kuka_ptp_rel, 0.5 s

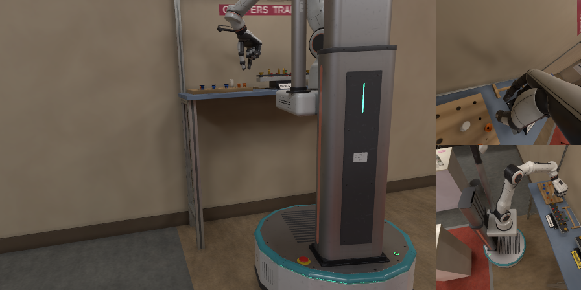R joints -38 16 99 -65 77 77, 595 244 985, 3 -3 -100, 75 -66 4, 14, tips 31 39 177, 30 92 178, 8 57 91, -14 54 84, -30 53 77. Torso joints 455. Base. Camera -1214 513 934, 98 -4 -21, -5 -100 -5

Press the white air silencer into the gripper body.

PTP_REL {A1 -6.98, A2 7.20, A3 -5.56, A4 -0.94, A5 1.87, A6 4.02}
GRIP(13.5)
